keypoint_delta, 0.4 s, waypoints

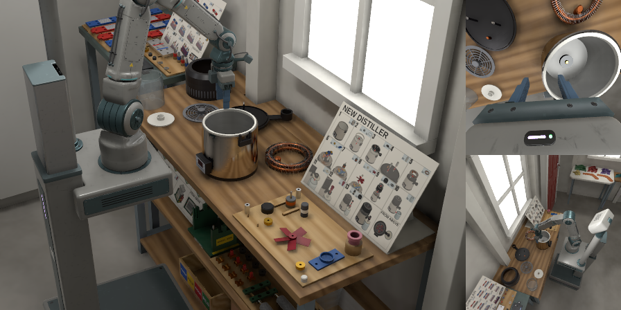R -30 1154 2109, 0 100 -1, 33 -1 -94, 59. Base. Camera 1363, 0 55 84, 100 0 0

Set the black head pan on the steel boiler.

R514497537436500508564499492 B500500500
